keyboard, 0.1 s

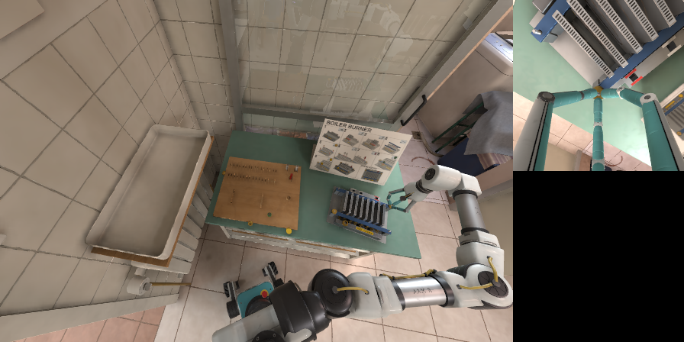R 674 916 339, 0 100 0, 8 0 100, 7, tips 0 -9 199, 8 7 199, -9 5 199. Base. Camera 992, 0 86 50, 100 0 0

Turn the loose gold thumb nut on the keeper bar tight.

> z7 index 1 -2 0
